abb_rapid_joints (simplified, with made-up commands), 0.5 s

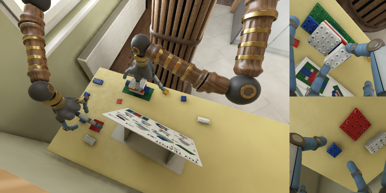R joints 57 70 -107 87 77 -67 38, 685 -330 751, 1 15 -99, 100 -7 0, 75, tips 0 -47 179, 146 0 158, 0 47 178, -146 0 158. L joints 22 54 -104 122 52 -99 101, 380 -74 812, 0 0 -100, -100 1 0, 56, tips 0 37 178, 116 0 177, 0 -39 178, -127 0 172. Torso joints 353. Base. Camera 785 94 1493, -43 -16 -89, -35 94 0
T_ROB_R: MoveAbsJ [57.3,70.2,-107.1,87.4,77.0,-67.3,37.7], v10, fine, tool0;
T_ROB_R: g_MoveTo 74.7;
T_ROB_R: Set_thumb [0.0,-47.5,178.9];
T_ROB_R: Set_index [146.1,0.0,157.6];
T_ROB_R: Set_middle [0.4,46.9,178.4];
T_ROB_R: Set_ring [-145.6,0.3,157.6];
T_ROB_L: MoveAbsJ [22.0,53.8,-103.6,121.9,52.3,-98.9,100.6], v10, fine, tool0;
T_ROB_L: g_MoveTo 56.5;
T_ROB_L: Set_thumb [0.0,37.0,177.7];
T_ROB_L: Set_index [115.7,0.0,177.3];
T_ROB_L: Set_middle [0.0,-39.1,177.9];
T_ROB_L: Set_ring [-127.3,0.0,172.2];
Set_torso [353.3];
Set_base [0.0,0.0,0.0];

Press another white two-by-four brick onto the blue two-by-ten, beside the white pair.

T_ROB_R: g_MoveTo 75.2;
T_ROB_R: Set_thumb [0.0,-47.8,178.0];
T_ROB_R: Set_index [145.2,0.0,158.5];
T_ROB_R: Set_middle [0.4,47.2,177.8];
T_ROB_R: Set_ring [-145.5,0.3,158.3];
T_ROB_L: MoveAbsJ [23.1,52.6,-105.8,120.2,50.1,-96.5,99.3], v50, fine, tool0;
T_ROB_L: g_MoveTo 41.5;
T_ROB_L: Set_thumb [0.0,8.3,162.5];
T_ROB_L: Set_index [115.6,0.0,177.4];
T_ROB_L: Set_middle [0.0,1.2,154.6];
T_ROB_L: Set_ring [-129.5,0.0,171.1];
Set_base [-0.1,0.0,0.0];
